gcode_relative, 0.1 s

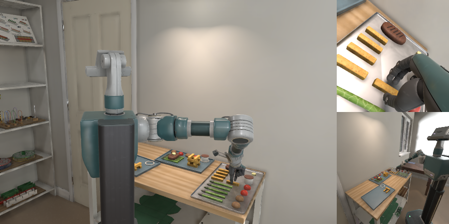R 216 -644 32, 3 2 -100, 71 -70 1, 24, tips 15 28 124, 24 66 125, 6 66 125, -10 40 66, -22 39 59. Base. Camera -922 28 691, 95 -24 -22, -24 -97 3

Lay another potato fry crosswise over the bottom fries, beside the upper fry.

G91 G1 X0.6 Y-0.3 Z-2.1 A0.0 B0.0 C0.0 S23.6
